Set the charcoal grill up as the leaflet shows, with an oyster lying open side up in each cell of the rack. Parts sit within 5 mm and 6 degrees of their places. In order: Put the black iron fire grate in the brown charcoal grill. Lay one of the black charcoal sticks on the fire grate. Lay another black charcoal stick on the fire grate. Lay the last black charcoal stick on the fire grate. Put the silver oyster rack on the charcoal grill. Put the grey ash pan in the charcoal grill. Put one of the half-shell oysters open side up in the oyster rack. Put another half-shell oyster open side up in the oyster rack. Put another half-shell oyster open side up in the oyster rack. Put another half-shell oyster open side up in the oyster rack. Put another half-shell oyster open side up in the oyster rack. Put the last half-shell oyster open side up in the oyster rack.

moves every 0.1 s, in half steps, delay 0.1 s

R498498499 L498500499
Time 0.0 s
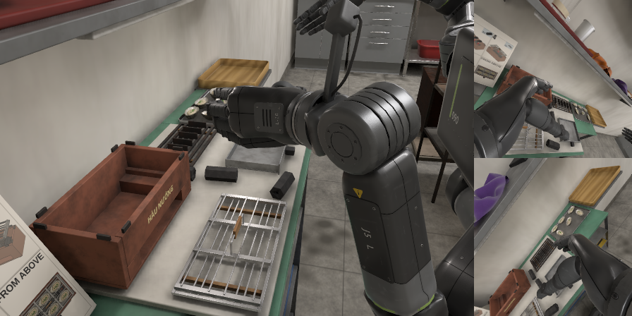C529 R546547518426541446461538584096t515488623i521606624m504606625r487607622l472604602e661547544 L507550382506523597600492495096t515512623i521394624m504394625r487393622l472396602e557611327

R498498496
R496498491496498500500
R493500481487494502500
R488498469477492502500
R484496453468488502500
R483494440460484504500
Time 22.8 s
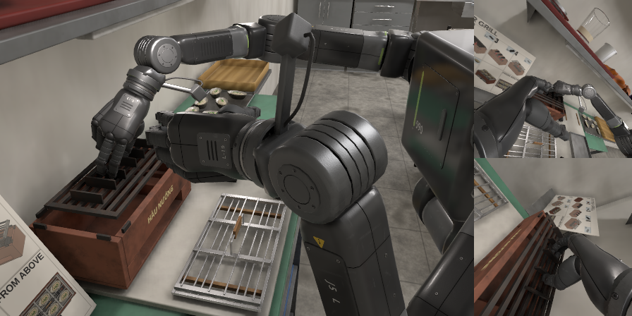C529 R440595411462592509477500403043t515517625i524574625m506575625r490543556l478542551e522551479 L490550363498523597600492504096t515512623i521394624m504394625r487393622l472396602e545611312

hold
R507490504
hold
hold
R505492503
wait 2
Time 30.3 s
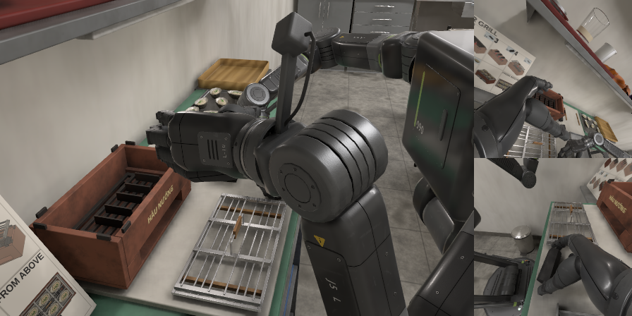C529 R524630448552582475456500410092t515493625i524600626m507600625r490541566l479539560e562570533 L490550363498523597600492504096t515512623i521394624m504394625r487393622l472396602e545611312

R503498499t500502500i500499500m500497500
Rt500504500i500496500m500495500
Rt500504500m500495500
Rt500504500i500497500m500495500
Rt500504500i500497500m500495500
Rt500504500m500495500
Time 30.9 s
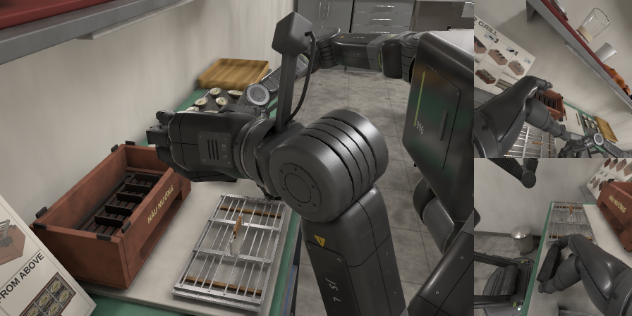C529 R524630448552582475456500410083t515498625i524596626m507595625r490541566l479539560e562570533 L490550363498523597600492504096t515512623i521394624m504394625r487393622l472396602e545611312

Rt500504500i500497500m499500500
Rt500499500i500497500m500501500
hold
Rt500504500i500501500m500497500
Rt500513501i499497501m500494500r500500498l500501498
Rt501521500i499493500m500490499r500500497l501500497
R500496500t501521500i499490500m500489499l501500497
R501484498r500500497l501500497
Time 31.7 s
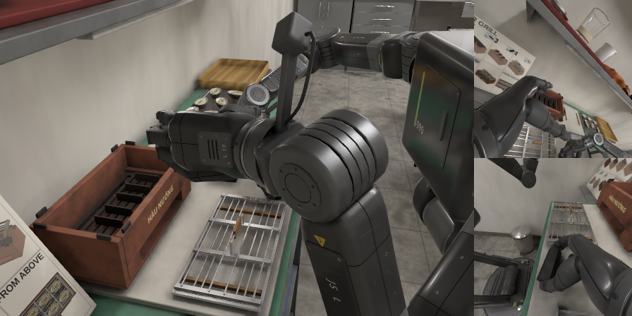C529 R524630448552582475456500410075t515502625i523593626m506592625r490541563l479539558e562570533 L490550363498523597600492504096t515512623i521394624m504394625r487393622l472396602e545611312

R501468498i500490501m500488500r500500497
R503450499l500500498
R502440501m500489499r500500497l500500498
R503444499
R500456500t500520500r500501497l500501498
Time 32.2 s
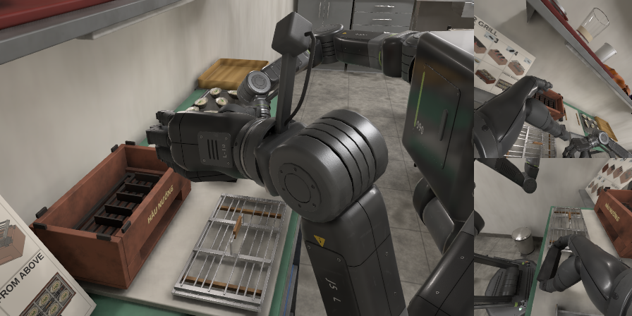C529 R524620448551582475456500410075t515502625i524592626m506592626r491540559l479539554e564567534 L490550363498523597600492504096t515512623i521394624m504394625r487393622l472396602e545611312

R501474498
R500488500
Rr499501499l500501499
hold
hold
R483490494498508499500r500501499l500501499
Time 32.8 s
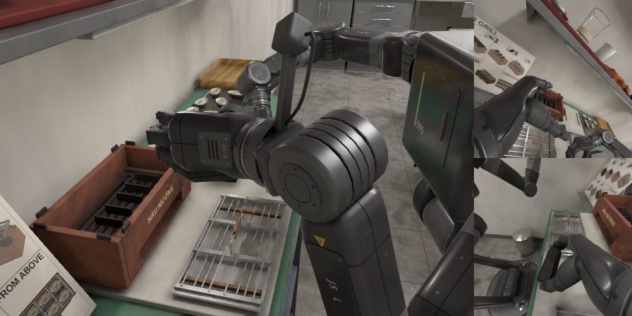C529 R524616448551582475456500410075t515502625i524592626m506592625r490542557l479541552e564566535 L490550363498523597600492504096t515512623i521394624m504394625r487393622l472396602e545611312

R460480485500516500500e482488491
R434468478500526500500e472484485
R416462472500532500500e465482481
R407458468499538502500e461484476
R405456467499538502500e461478476
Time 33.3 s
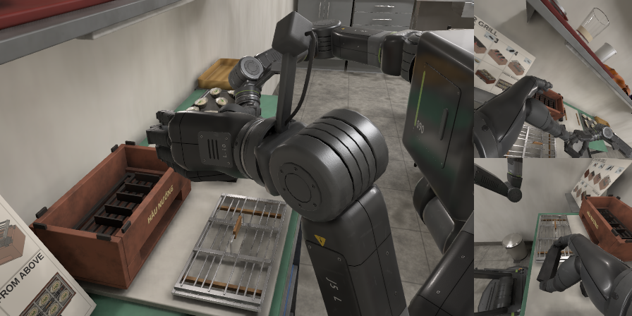C529 R513611444548582467443500418075t515502625i524592626m506592625r490543556l478542551e559563532 L490550363498523597600492504096t515512623i521394624m504394625r487393622l472396602e545611312

R405454467502540501500
R404454469502540501500
R405454467499538502500
R405456467499538502500e459466463
R407460464500540500500e458458458
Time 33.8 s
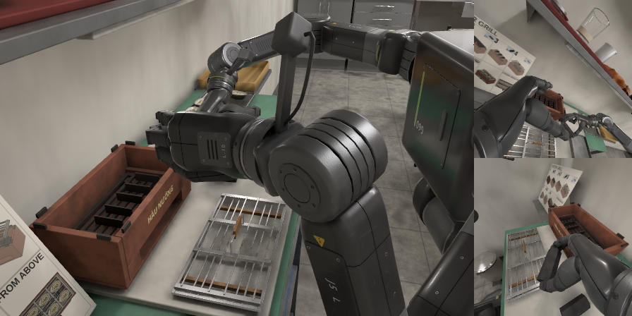C529 R488601436534582454419500441075t515502625i524592626m506592625r490543556l478542551e549558525 L490550363498523597600492504096t515512623i521394624m504394625r487393622l472396602e545611312

R408464462502540501500e457456452
R410474459502540501500e455458444
R411480457501540503500e455456437
R413482454501540503500
R416492450499540502500
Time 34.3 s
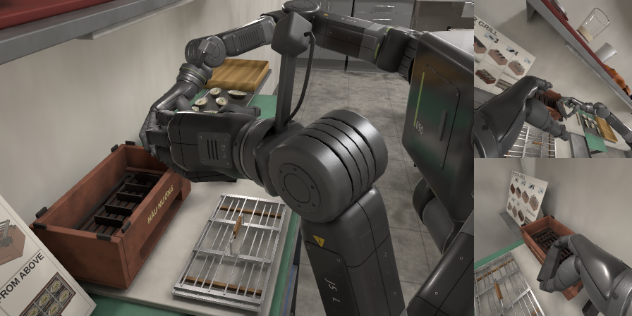C529 R464593426517582445404501470075t515502625i524592626m506592625r490543556l478542551e538547512 L490550363498523597600492504096t515512623i521394624m504394625r487393622l472396602e545611312

R418498447500540500500
R420504443502540501500
R427514431502538501500e460470386
R440530423501536503500e464488384
R457544417501532503500e466524395 Le499500497
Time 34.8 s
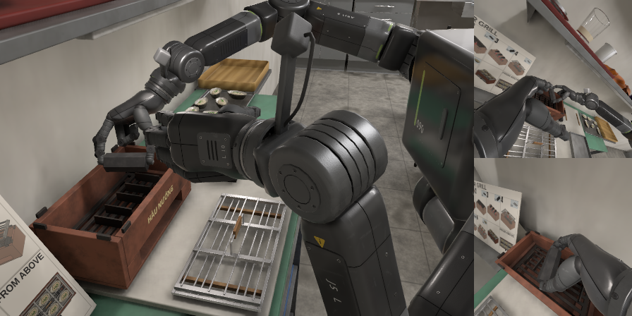C529 R443594411499582443400501503075t515502625i524592626m506592625r490543556l478542551e527540489 L490550363498523597600492504096t515512623i521394624m504394625r487393622l472396602e545611312

R473556418501528503500e469548406
R485562437500522500500e477550423
R492564460500514500500e486542442
R498552485
R503546495
